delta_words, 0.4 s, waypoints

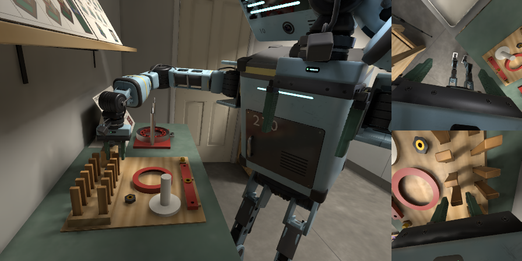R -272 379 702, 0 100 -1, -99 0 -17, 42. L 186 110 324, 0 100 0, -69 0 72, 110. Base. Camera 494, 3 34 94, 100 -8 0

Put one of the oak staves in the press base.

R left 1 down 1 tipaway 0 close 40 L right 0
